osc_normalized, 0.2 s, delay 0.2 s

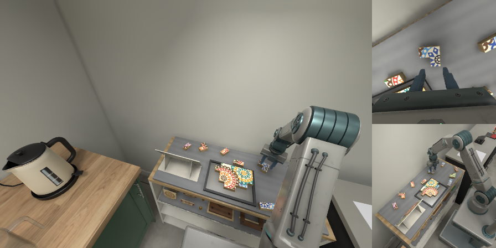R 581 -143 889, 0 0 -100, -39 -92 0, 41. Base. Camera 6 174 1555, 75 22 -62, 28 -96 0

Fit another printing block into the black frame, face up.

[0.003, -0.003, -0.006, -0.004, 0.002, -0.002, 0.25, 0.000, 0.000, 0.000]
